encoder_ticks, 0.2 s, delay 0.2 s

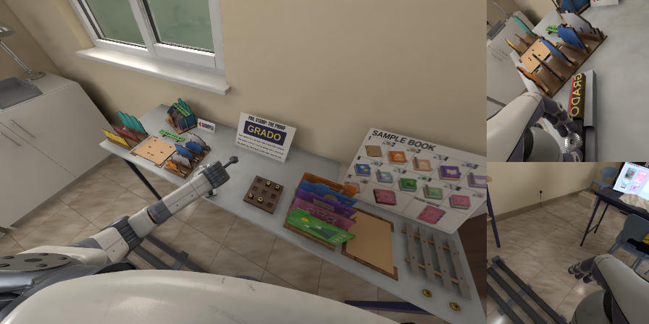R joints 13 133 -96 117 -105 44 10, -47 -681 955, 1 -38 -92, -100 -2 0, 96, tips 15 -12 123, 21 106 124, 4 106 125, -13 107 122, -28 104 102. L joints 21 29 -43 109 -2 -109 94, 482 230 801, 0 0 -100, -54 -84 0, 24, tips 15 -28 124, 23 -66 125, 6 -66 125, -10 -40 66, -21 -39 60. Torso joints 720. Base. Head 10 50. Camera 126 13 1427, 63 11 -77, 17 -99 0
2197,3561,953,3385,849,2551,2162,96,15,-12,123,21,106,124,4,106,125,-13,107,122,-28,104,102,2286,2375,1559,3288,2024,805,3117,24,15,-28,124,23,-66,125,6,-66,125,-10,-40,66,-21,-39,60,720,0,0,2048,2156,2618

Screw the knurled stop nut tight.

2197,3561,952,3385,848,2550,2162,96,15,-12,123,21,106,124,4,106,125,-13,107,122,-28,104,102,2278,2415,1546,3317,2047,870,3057,20,15,-30,124,23,-66,125,6,-66,125,-10,-40,66,-21,-39,60,720,0,0,2048,2155,2618
